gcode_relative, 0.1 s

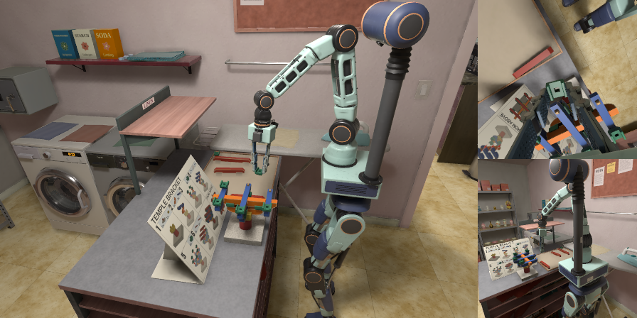R 358 172 225, 3 11 -99, -97 25 0, 31. Base. Camera 182 1160 844, 22 -84 -50, -97 -24 -3

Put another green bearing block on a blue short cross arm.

G91 G1 X-13.3 Y19.4 Z-0.5 A0.1 B0.2 C4.4 S22.2
